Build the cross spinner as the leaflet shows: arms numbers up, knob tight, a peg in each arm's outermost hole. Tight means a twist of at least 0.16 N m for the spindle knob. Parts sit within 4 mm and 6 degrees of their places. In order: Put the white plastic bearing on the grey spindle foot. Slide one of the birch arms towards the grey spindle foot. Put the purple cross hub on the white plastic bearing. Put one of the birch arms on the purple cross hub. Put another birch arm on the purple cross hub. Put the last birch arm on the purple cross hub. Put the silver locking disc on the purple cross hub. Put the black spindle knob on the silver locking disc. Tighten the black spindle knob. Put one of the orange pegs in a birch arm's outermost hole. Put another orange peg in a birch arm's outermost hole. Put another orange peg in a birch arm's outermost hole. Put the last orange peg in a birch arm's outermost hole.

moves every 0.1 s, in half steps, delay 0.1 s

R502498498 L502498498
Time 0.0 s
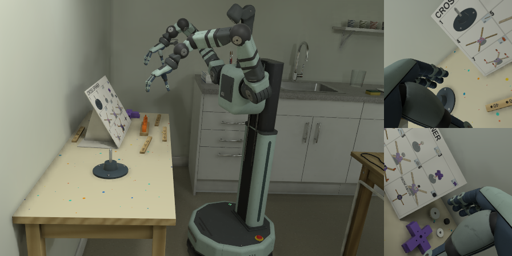C518 R448571743501600500406501466080t513490603i518589604m503590605r489590602e512537800 L464585641501600500594499534080t513510603i518411604m503411605r489410602e549518624

R504494498 L502494498
R504484498e498484500 L504484498e498486500
R504468498e498470500 L504470498e498470500
R502456498e498458498 L504456498e498460500
R502448498e501452494 L504448500e500458502
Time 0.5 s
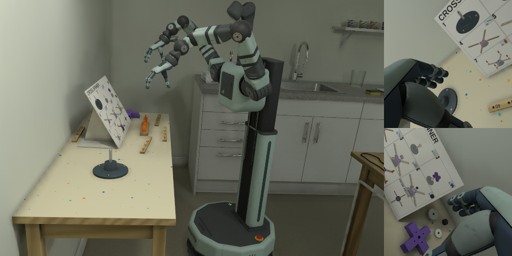C518 R448566743501600500406501466080t513490603i518589604m503590605r489590602e512533800 L464580641501600500594499534080t513510603i518411604m503411605r489410602e549514624

R504448498e500454496 L502448500e500458502
R504454498e498458498 L502456498e498460502
R502458500e498460500 L502460498e498460500
R502460500e498460500 L502460498e498460500
R502458498e498458498 L502458498e498460500
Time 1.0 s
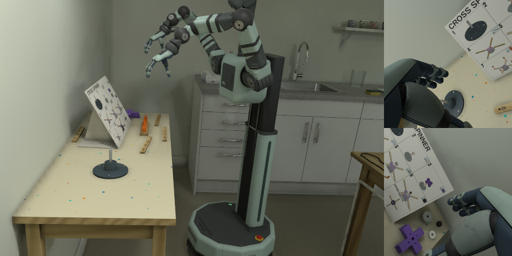C518 R448554743501600500406501466080t513490603i518589604m503590605r489590602e512521799 L464568641501600500594499534080t513510603i518411604m503411605r489410602e549503624

R504458498e498458498 L504458498e498460500
R504458498e498458498 L504458498e498460500
R504458498e498458498 L504458498e498460500
R502462498e498462500 L502464498e496462500
R502476498e496472504 L502478498e492468497
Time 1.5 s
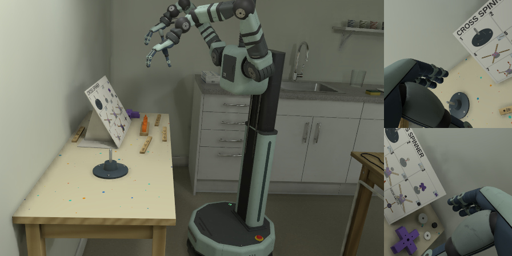C518 R448543743501600500406501466080t513490603i518589604m503590605r489590602e512510799 L464556641501600500594499534080t513510603i518411604m503411605r489410602e549491624

hold
hold
hold
L504496498
hold
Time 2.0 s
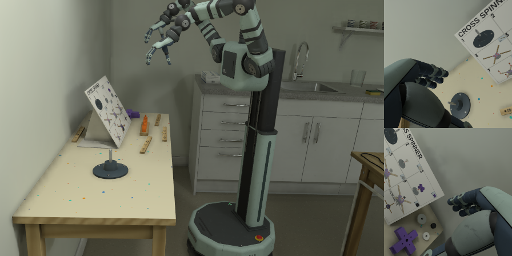C518 R448541743501600500406501466080t513490603i518589604m503590605r489590602e511506800 L464555641501600500594499534080t513510603i518411604m503411605r489410602e549487624

hold
Lr500503501
Li501500500m501500500r500520500
Li502500500r501549484
R504498498 Lm502500500r502551462
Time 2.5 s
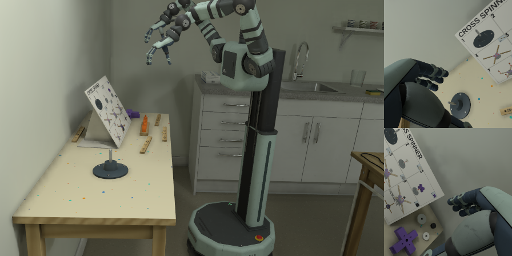C518 R448541743501600500406501466080t513490603i518589604m503590605r489590602e512506800 L464555641501600500594499534080t513510603i518411604m504411605r489423603e549487624

Lr502533458
hold
hold
Lr500501495
Lr500500496 B500499499
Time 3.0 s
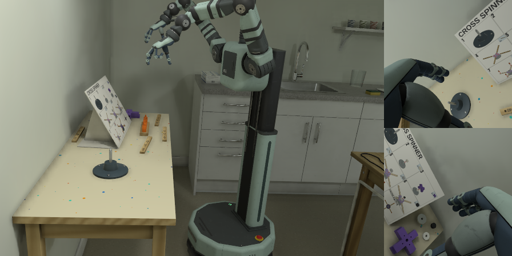C518 R448541743501600500406501466080t513490603i518589604m503590605r489590602e512506800 L464555641501600500594499534080t513511603i520411604m505411605r491467560e549487624

B502496492
Lr500499498 B505490480
B509483468
B511477457
B513472447
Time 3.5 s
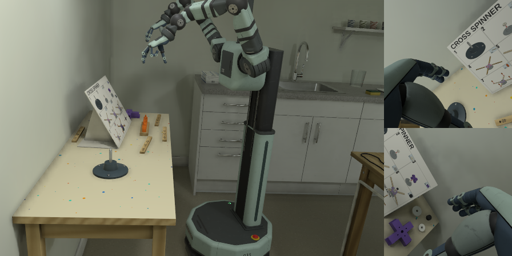C518 R447540755500600500404500473080t513490603i518589604m503590605r489590602e513506806 L456555652500600500596500527080t513511603i520411604m505411605r491466556e541487629

B515467438
B517463432
B518461427
B518460424
L504498500 B518459423
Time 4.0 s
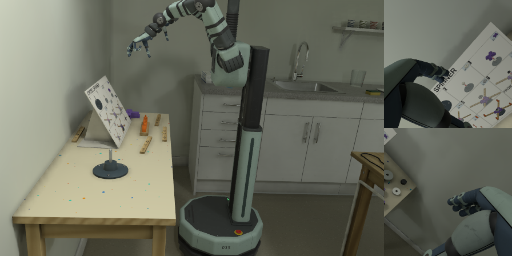C518 R450541803501600500400501498080t513490603i518589604m503590605r489590602e526506834 L433555701501600500600499502080t513511603i520411604m505411605r491466555e511487655

B518459425
B517461428
B516464433
B514468440
B512473449
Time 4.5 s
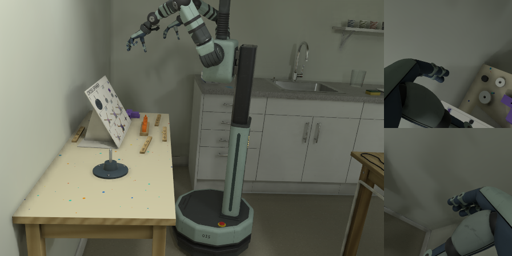C518 R466541853501600499403501525080t513490603i518589604m503590605r489590602e549506862 L423555760501600499597499475080t513511603i520411604m505411605r491466555e485487693

B510479459
B508485470
B505491483
hold
hold
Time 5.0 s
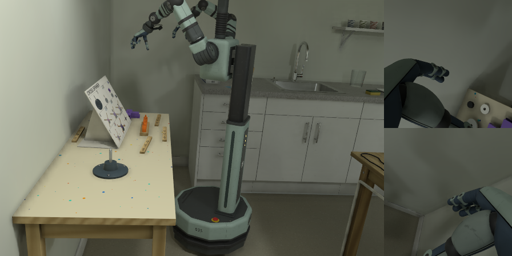C518 R478541872500600499407501536080t513490603i518589604m503590605r489590602e563506872 L423555784501600499593499464080t513511603i520411604m505411605r491466555e476487714

hold
hold
hold
hold
hold
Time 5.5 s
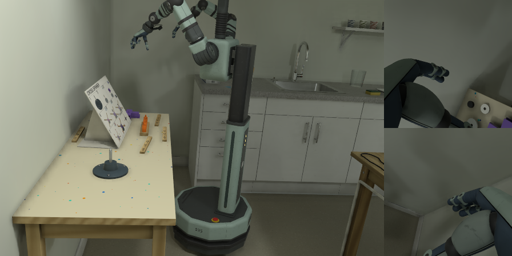C518 R477541871500600500407501536080t513490603i518589604m503590605r489590602e563506872 L423555783500600500593499464080t513511603i520411604m505411605r491466555e476487715

hold
hold
L487528490t500498501i500505501m500502500
L471558487502502502500t500494501i500509501m500506500
L459582485t500491501i500511501m500509500
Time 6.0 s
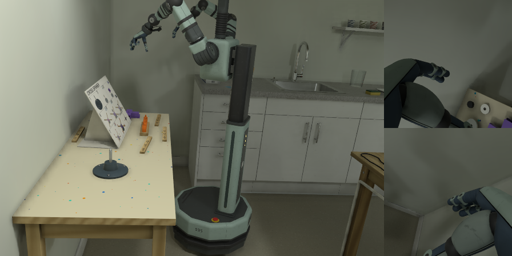C518 R478541871500600500407500536080t513490603i518589604m503590605r489590602e563506872 L421559783500600500593500464080t513510604i520414605m505412605r491466555e474488715

L454592483500502500500t500490501i500505500m500511500
L450598480500502500500t500495500i500504500m500506500
L452596478t500495500i500504500m500505500
L454596479500502500500t500496500m500504500
L454596479t500493500i500503500m500504500
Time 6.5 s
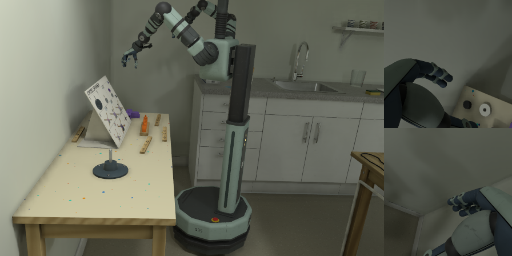C518 R477541871501600500407501536080t513490603i518589604m503590605r489590602e563506872 L408584779500600500593500462062t513498605i520424605m505423605r491466555e461499716

L452596480502502502500t500499500i501500500m500501500
L452596480502504502500t500496500i500502500m500503500e455572503
L452596480t500501500i501500500m500501500e459576505
L452594480500502500500i500500499m499500500e465576510
L454596481i500499500m500499500
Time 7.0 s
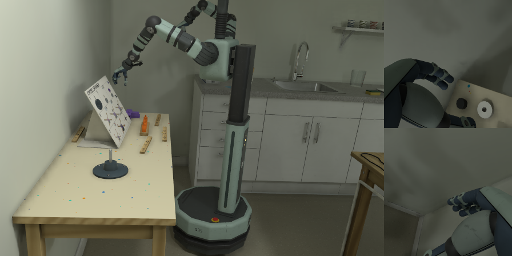C518 R477541871500600499407501536080t513490603i518589604m503590605r489590602e563506872 L395611774500600500592500460055t513494605i520426605m505427605r491466555e450517718

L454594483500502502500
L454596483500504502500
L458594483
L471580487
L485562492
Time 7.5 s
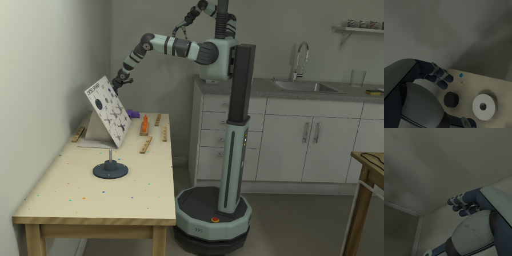C518 R477541871500600500407501536080t513490603i518589604m503590605r489590602e563506872 L382637770501600500591499458057t513495605i520425605m505426605r491466555e443539722

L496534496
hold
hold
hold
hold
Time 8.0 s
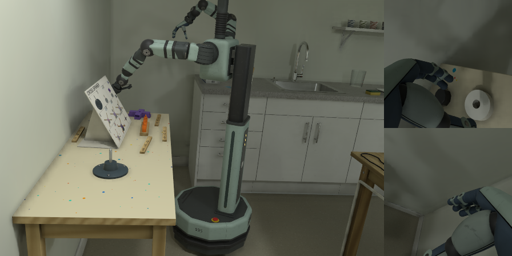C518 R478541871500600500407501536080t513490603i518589604m503590605r489590602e563506872 L381644769500600500591500458057t513495605i520426605m505426605r491466555e443547724

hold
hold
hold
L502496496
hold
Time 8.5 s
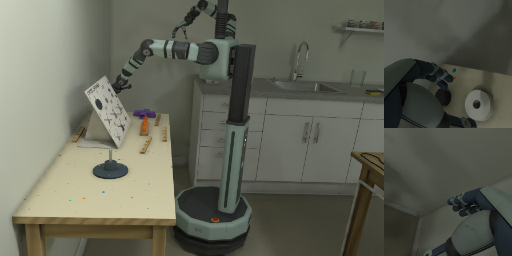C518 R477541871501600500407501536080t513490603i518589604m503590605r489590602e563506872 L381644769500600500591500458057t513495605i520426605m505426605r491466555e443547724

hold
hold
L506512501
L510526503
L510534503
L508538503
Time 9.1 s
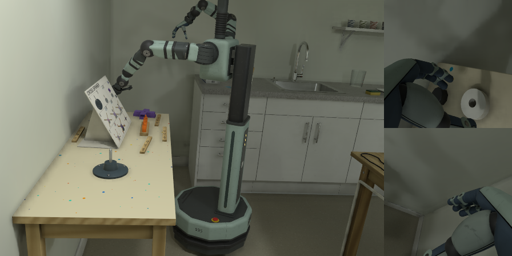C518 R477541871500600500407501536080t513490603i518589604m503590605r489590602e563506872 L382646770500600500591500458057t513495605i520426605m505426605r491466555e443549725

L504532500
L502524498
hold
L502502498
L502502498500502500500
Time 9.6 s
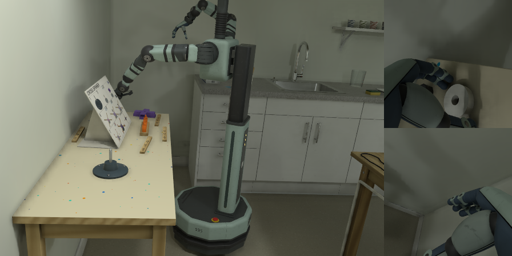C518 R477541871501600500407501536080t513490603i518589604m503590605r489590602e563506872 L382654770500600500591500458057t513496605i520426605m505426605r491466555e443555727

hold
hold
Lt500498500i500501500m500502500
Lt500495500i500505500m500505500
Lt500491500i500508500m500509500
Lt500488500i500510500m500511500
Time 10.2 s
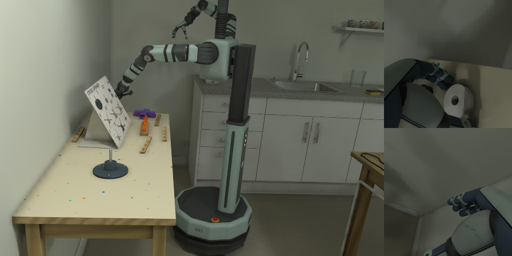C518 R477541871500600500407501536080t513490603i518589604m503590605r489590602e563506872 L382654770500600500591500458054t513495605i520428605m505429605r491466555e443556727

Lt500489500i500507500m500505500
Lt500496500i500505500m500505500
Lt500496500i500504500
Lt500496500
hold
L502502496t500494499i500503499m500502499
Lt501482496i499509498m500508497r500500498
Lt502472493i498514497m500513496
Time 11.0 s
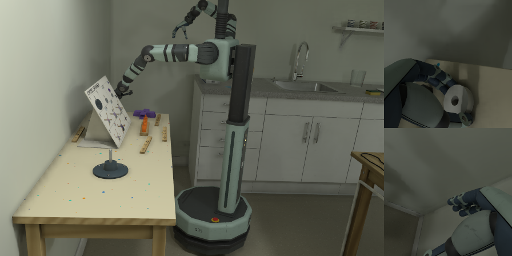C518 R478541871500600500407501536080t513490603i518589604m503590605r489590602e563506872 L382653770500600500591500458037t513488605i520438605m505439605r491466555e443556727

L500500498t502472492r500500497
L500492498t502474493m500513496
L500480496t502477495i499511498m499511497r500500498
L500464496t501486497i499508498m500507498r500500498
L504450496t501491499i499505499m500505499r500500498
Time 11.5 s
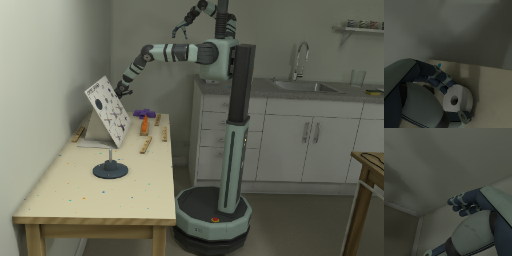C518 R477541871501600500407501536080t513490603i518589604m503590605r489590602e563506872 L382652770500600500591500458033t513485604i520440605m505440605r491466552e443554726

L511438491t500493499i499504499m500504499r500500498
L518430484t500495500i500503500m500503500r500499498e498442468
L529420475i500502500
L540414464500502500500t500493499m500503499r500499500
L545410459
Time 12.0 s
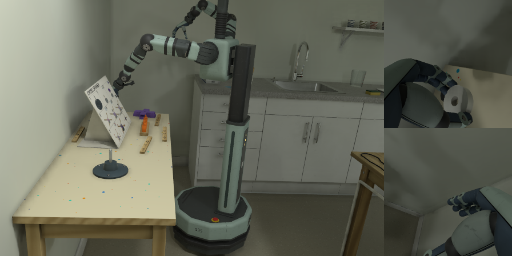C518 R477541871501600499407501536080t513490603i518589604m503590605r489590602e563506873 L386635767500600500591500457035t513487605i520439606m505440606r491465549e443538718

L547410459500502498500t500494499
L547408459500502498500t500492499i499504499m500504499
L549408459t501490499i499505499m500505499r500500499
L549410459500502498500t501488499
L547410459500504498500t501487498i499505499m500506498r500499498
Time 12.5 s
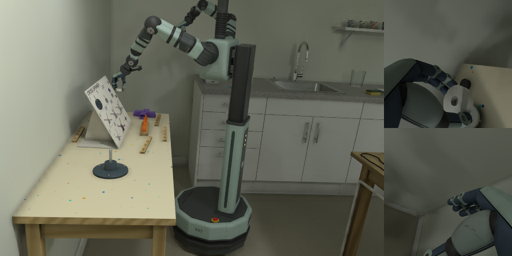C518 R477541871501600499407501536080t513490603i518589604m503590605r489590602e563506873 L398610757500600501590501456034t513487604i520439605m505440605r491465549e451515702

L547410459t500488498e555450438
L547410459500502500500t500490498m500505498e559456440
L547410461t500492499i500504499m500504499e563462443
L547412461498502498500
L540426468498502498500t500490499m500505499
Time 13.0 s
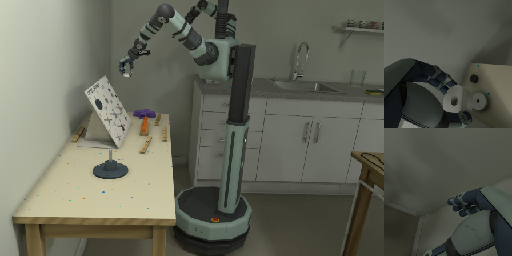C518 R477541871501600500407501536080t513490603i518589604m503590605r489590602e563506872 L411586747499600501588501453034t513487604i520439605m505440605r491464547e468501685

L529444475t500489498i499505499
L516470486t500490499
R500500500 Lt500492499i499504500m500504499
hold
Li500503499
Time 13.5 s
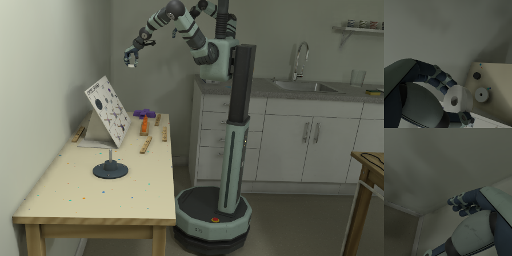C518 R477541871500600500407501536080t513490603i518589604m503590605r489590602e563506872 L418574741500600500588500452034t513487605i520439605m505440605r491464547e477498678

Lt501493499r500501501
Lt500494499i500503499 B502505503
Lt500493499 B504513508
Lt500490499i499504500m500505499 B507522513
Lt501489498i499505499m500505498 B510530519
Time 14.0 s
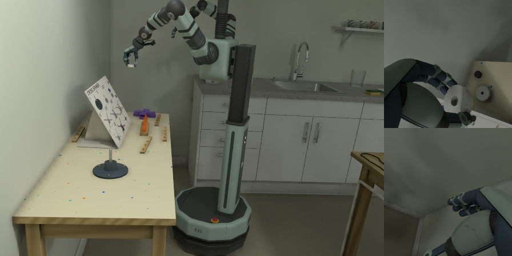C518 R475541869500600499406500535080t513490603i518589604m503590605r489590602e560506870 L417573739500600499588500453034t513487604i520439605m505440605r491465548e477497675

Lr500499499 B513539524
L499502492502502500500t501490499 B515547529
B516552532
B518557536
L504496498 B519561538
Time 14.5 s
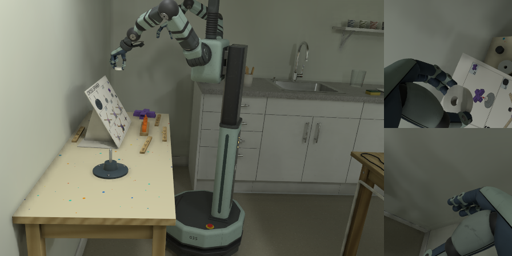C518 R450541842501600500403501526080t513490603i518589604m503590605r489590602e535506852 L404574707500600500592500461034t513487604i520440605m505440605r491464548e471498649

B519564539
B520566540
B520566541
B519564540
B519562539
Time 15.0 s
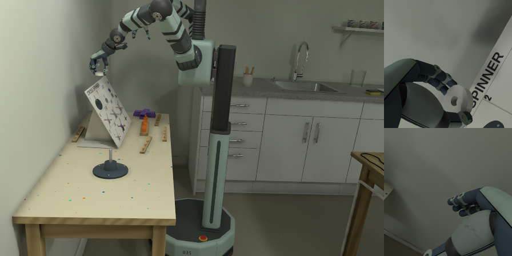C518 R417541796501600500401501511080t513490603i518589604m503590605r489590602e500506819 L392574655500600500597500475034t513487605i520440605m505440605r491464547e467498609

B518558536
B516552532
B514546528
B513540525
B510531520
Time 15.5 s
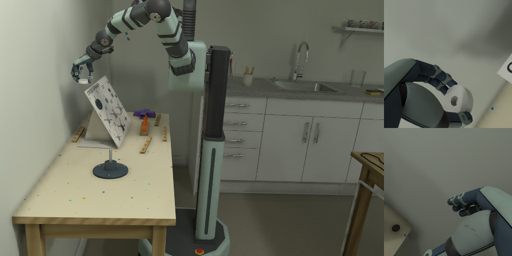C518 R395541751501600500400501498080t513490603i518589604m503590605r489590602e474506786 L388574609500600501599500488034t513487605i520440605m505440605r491464547e469498573

B508523514
B505514509
hold
hold
hold
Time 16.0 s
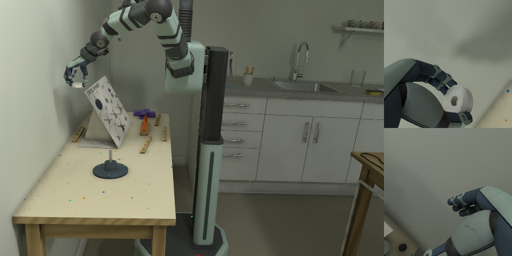C518 R388541735501600500400501493080t513490603i518589604m503590605r489590602e465507773 L388574592500600501600500493034t513487605i520440605m505440605r491464547e470498560

hold
Lt499490499i499504500r500500499
hold
hold
hold
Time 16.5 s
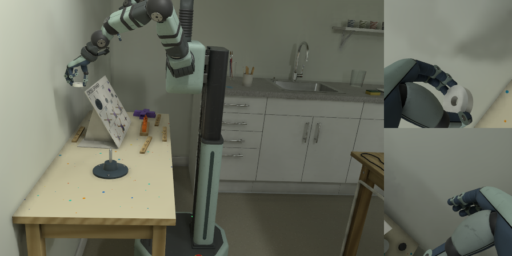C518 R388541736501600500400501493080t513490603i518589604m503590605r489590602e465506773 L388574593500600500600500493034t512487605i520439606m505440605r491464547e470498561

Lt501492499i500503499m500504499r500500501
Lt501493499m500503499
L504506498500504500500t501494499i500502499r500501502
L511532493500520500500r500501502
L520562486500536500500t500491499i499504500m500504499
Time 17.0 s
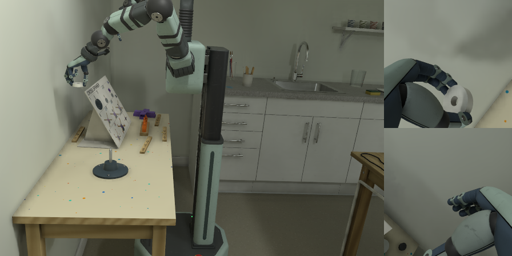C518 R388541736501600500400501493080t513490603i518589604m503590605r489590602e465506773 L389574593500600500600500492034t512487605i520439605m505440605r491464548e470498560

L526586481500550500500t500489499i499505500m500506499r500500499
L531598479500558500500t501487498i499506499
L533600480500562500500t501488498r500499498
L535596478498564500500t501489498
L541582475498562500500t500490498i499504499m500505498
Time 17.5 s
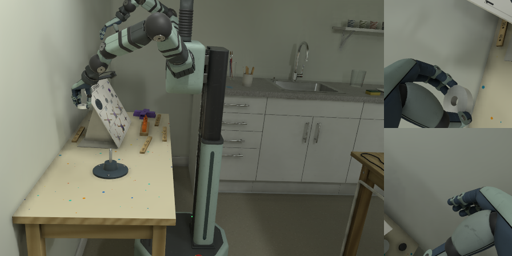C518 R388541736501600500400501493080t513490603i518589604m503590605r489590602e465506773 L395597589500600501585500448034t513486605i520440605m505440605r491464547e470515547

L552564468500562500500t500491499e504540480
L569540458500562500500
L582524449500562500500
L585528447500562500500t501488498i500505499m500506498
L578540453500558500500t501487498
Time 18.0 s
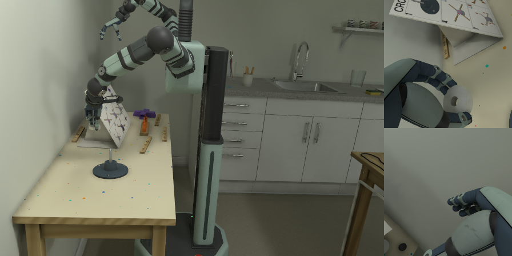C518 R388541736501600500400501493080t513490603i518589604m503590605r489590602e465506774 L411613579500600500542500409034t512487605i520440605m505440605r491464547e474523542

L556548466498544500500
L533546480498528500500t500489499m500505499
L515526490t500492499i499503499m500504499
hold
Lr500500501
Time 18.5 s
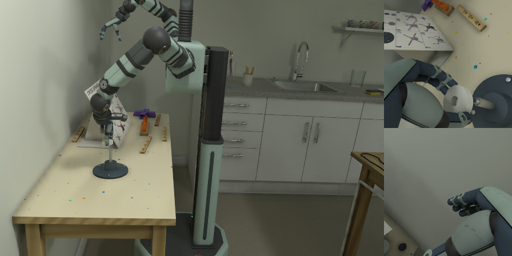C518 R388541736501600500400501493080t513490603i518589604m503590605r489590602e465506773 L423624571500600500509500400034t513486605i520440605m505440605r491464547e470523543

hold
Lt501491499m500505499
Lt501490499i499504500
L500500502r500500499
hold
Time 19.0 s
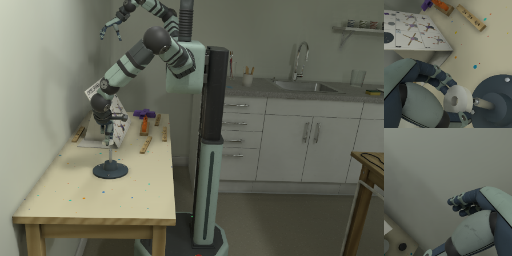C518 R388541736501600500400501493080t513490603i518589604m503590605r489590602e465506773 L423623571500600500509500400034t513486605i520439605m505440605r491464548e470523543

L502498502500502500500
Lt500492499i500504499
Lt500493499m500504499r500500501
Lt500494499i500503499r500501502
L510504499
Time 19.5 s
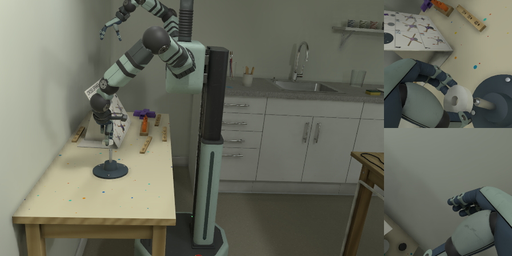C518 R388541736501600500400501493080t513490603i518589604m503590605r489590602e465506773 L423623571500600500508500400034t513486605i520439605m505440605r491464547e470523543

L518512498502500500500
L518516498t500491499i499504500m500505499
L512518499t500489498m500505498r500500499
L506518501r500499499
L502514500500500502500t500490499
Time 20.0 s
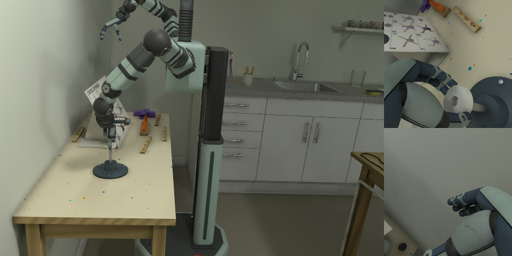C518 R388541736501600500400501493080t513490603i518589604m503590605r489590602e465506773 L426627571500600501508501400034t513487604i520439606m505440605r491465549e470525542

L502510500t500492499
Lm500505499e502510496
Lt500493499i500503499
Lm500504499
Lr500501501
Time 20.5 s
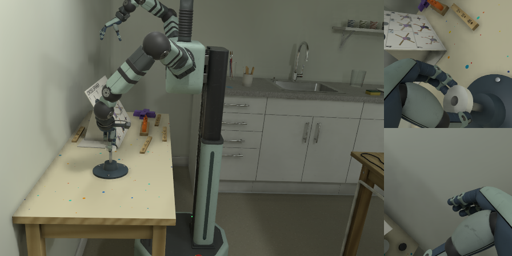C518 R388541736501600500400501493080t513490603i518589604m503590605r489590602e465506773 L426629571499600501508501400034t513487604i520439606m505440605r491464548e470527542

hold
Lt500491499i499504499m500505498
L502500502t500490499r500499499
L500500502
L500502502t500489499m500505499
